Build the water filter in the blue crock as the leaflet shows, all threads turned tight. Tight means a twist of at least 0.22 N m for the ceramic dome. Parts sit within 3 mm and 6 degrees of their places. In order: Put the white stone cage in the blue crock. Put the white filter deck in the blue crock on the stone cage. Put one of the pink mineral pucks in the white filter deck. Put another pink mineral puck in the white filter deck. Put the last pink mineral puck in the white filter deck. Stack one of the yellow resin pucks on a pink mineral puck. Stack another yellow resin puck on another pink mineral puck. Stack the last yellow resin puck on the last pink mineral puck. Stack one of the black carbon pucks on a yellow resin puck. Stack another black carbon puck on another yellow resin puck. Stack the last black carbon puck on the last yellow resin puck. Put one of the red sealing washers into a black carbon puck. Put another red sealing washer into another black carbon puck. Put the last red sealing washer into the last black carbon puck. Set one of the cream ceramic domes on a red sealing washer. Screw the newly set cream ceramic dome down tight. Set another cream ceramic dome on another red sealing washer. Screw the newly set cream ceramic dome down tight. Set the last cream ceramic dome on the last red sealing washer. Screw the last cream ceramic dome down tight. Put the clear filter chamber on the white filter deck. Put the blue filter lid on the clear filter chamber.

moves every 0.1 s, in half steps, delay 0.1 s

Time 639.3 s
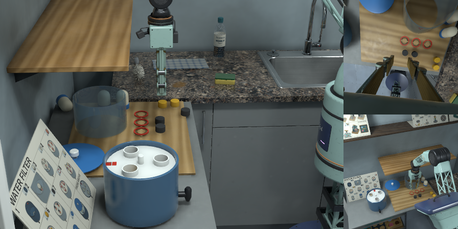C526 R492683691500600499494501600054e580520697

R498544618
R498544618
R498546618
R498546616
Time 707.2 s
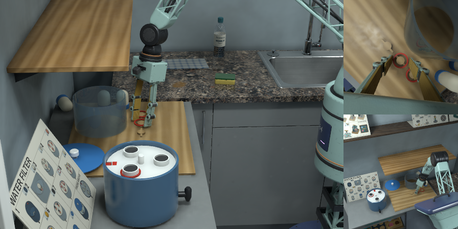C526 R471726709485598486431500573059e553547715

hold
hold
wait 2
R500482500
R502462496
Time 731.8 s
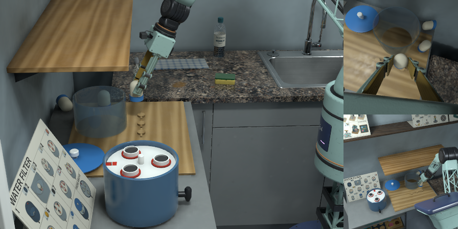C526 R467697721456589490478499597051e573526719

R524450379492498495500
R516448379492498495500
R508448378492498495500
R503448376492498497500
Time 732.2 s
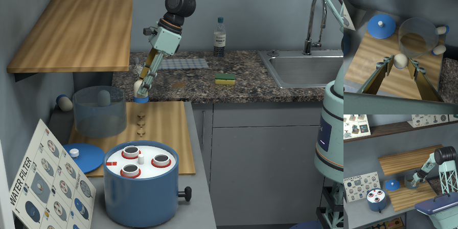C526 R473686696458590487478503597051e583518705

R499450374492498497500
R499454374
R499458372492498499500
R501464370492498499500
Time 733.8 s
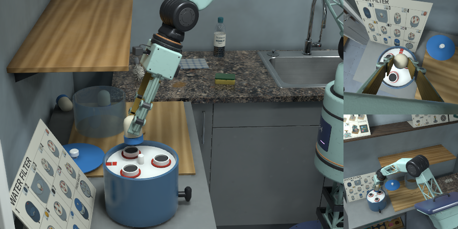C526 R475667580462590477478515596051e590523651

R493530429
R497538456
R497534480
R500524496
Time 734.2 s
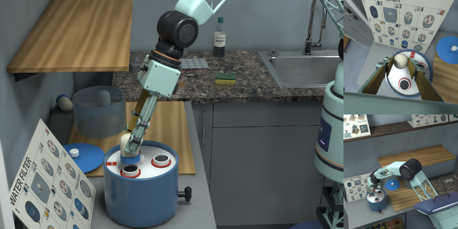C526 R473673567462589477478516596051e587530641

R500512502
R500504502
hold
hold
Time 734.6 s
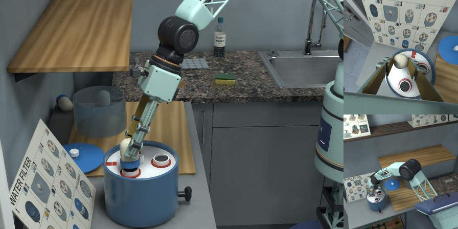C526 R473676566461589475477517596051e585532640

hold
R500504500
R498506500
R498508500
R500508500
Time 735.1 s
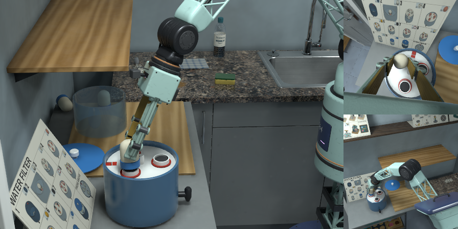C526 R473677566461589475477517596051e585532640

R502504498498500502500
R502502494
R502500494500500500500
R503502492504500500500
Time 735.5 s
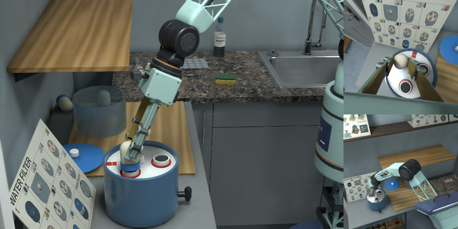C526 R474678565461588474477518596051e585532640

R503502492508500501500
R503502492512500503500
R501504492514500503500
R501502492514500503500
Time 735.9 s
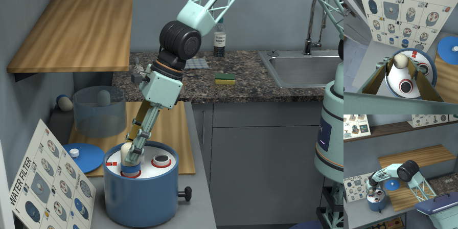C526 R474679564460590481477510597051e586534636

R500502494514500503500
R500502494512500505500
R500504500
R500504502502500502500
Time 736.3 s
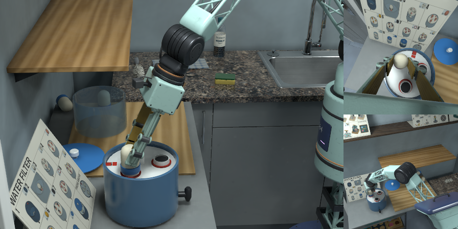C526 R474679562458590489477501597051e586536631

hold
hold
R498502500500500500515
hold
hold
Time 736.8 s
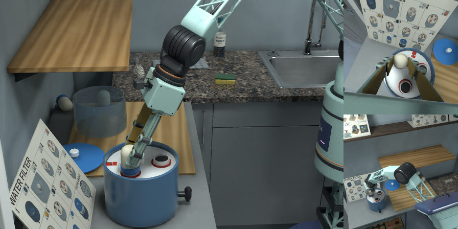C526 R474680563458590490477500597051e586536631

R500502502
hold
hold
R498498500503500492500
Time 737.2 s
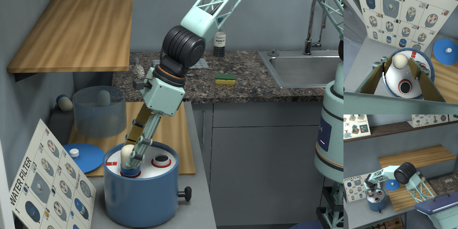C526 R474680563458590490477500597066e586536631

R496498500506500476500
R496500498508500464500
R496500496509500459500
R496500496509500459500
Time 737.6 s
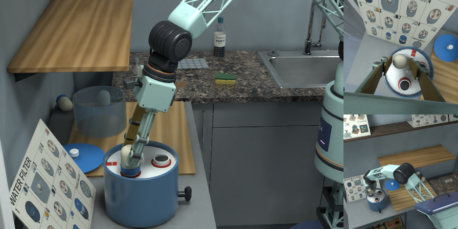C526 R473679563467594493477500597066e581542630

R494502498509500461500
R496504498506500468473
hold
hold
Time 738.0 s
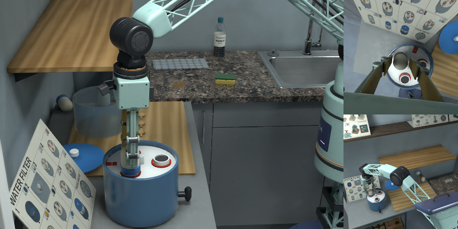C526 R473679562495600500477499597066e567559626

R502498500
hold
hold
R502498500500518498500
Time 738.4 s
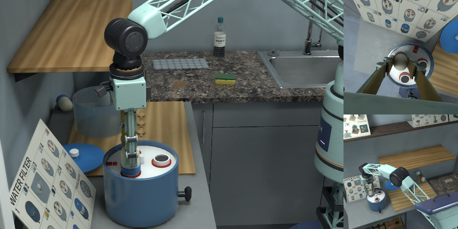C526 R473680562499600500477499597051e566560626

R502498500498550498500
R502498500498574500500
R500498500500580500500
R500498500500580500500
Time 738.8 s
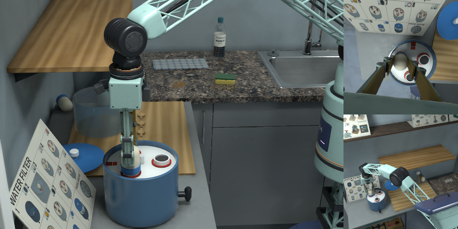C526 R473680562500600500510500599051e566561626

R500498500498580500500
R500498500498580500500
R500498500500580500500
R500498498500580500500
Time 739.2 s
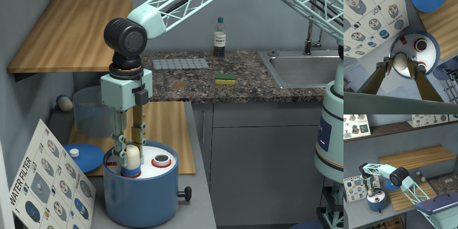C526 R473680563500600500566500575051e566561626

R500498498498580500500
R500498498500580500500
R500498498500580500500
R500498498500580502500
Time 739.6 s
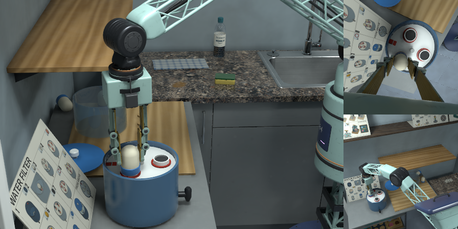C526 R473680563500600500596500529051e566561626

R500498498500578502500
R500498498500578502500
R500498500500580502500
R498498500500568502512
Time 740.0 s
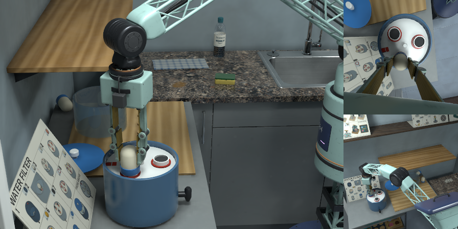C526 R473680563501600500592500462051e566561626

R498498500500536502500
hold
hold
hold
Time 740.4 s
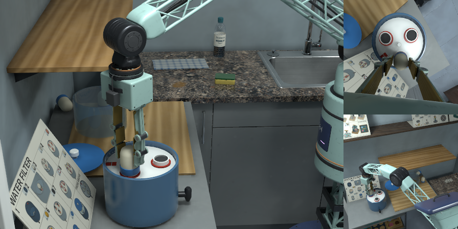C526 R473679562500600500576500434063e566561626

hold
R500500500500486500500
R500500500500456500500
R500502500500430500500
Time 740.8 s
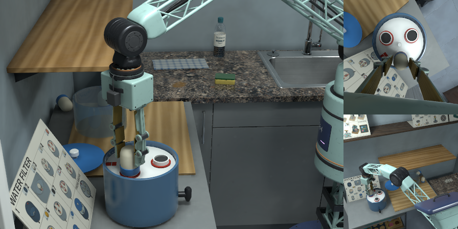C526 R473679562500600500579500438063e566560626

R500500500500420500500
R500500500500420500500
R500500500500420500500
R500500500500420500500
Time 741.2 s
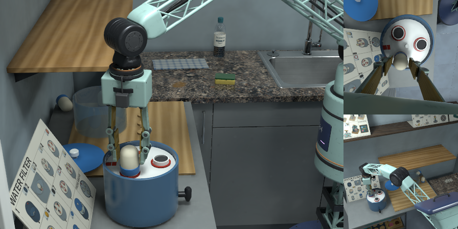C526 R473679562500600500600500491063e566560626

R500500500500420500500
R500500500500422500500
R500500500500422500500
R500500500500420500500
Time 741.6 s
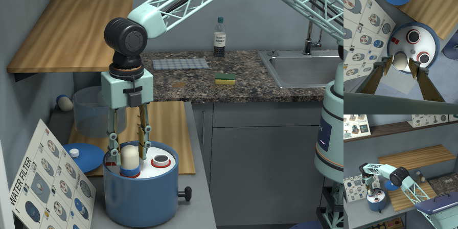C526 R473680562500600500586500550063e566560626

R500500500500420500500
R500500500500422500500
R500500500500422500500
R500500500500420500500
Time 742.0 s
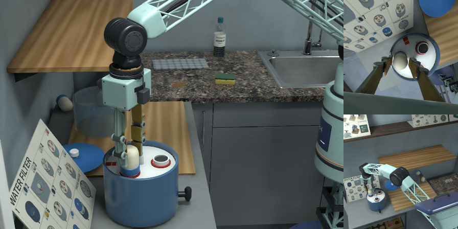C526 R473680562500600500541500591063e566560626

R500500500502420500500
R500500500502422500500
R500500498500422500500
R500500500500420500500
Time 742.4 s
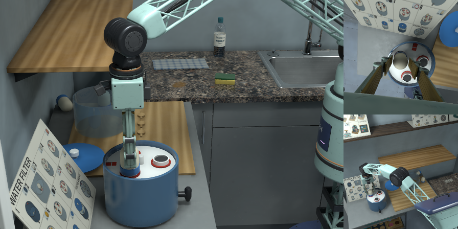C526 R473679562500600500488500599063e566561626

R500500500500420500500
R500500500500422500500
R500500502500422500500
R500500500500420500500
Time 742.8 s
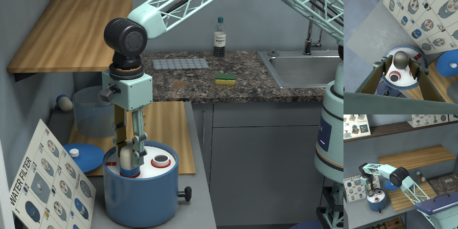C526 R473680562500600500428500569063e566561626

R500500500500420500500
R500500500500420500500
R500500500500422500500
R500500500500422500500
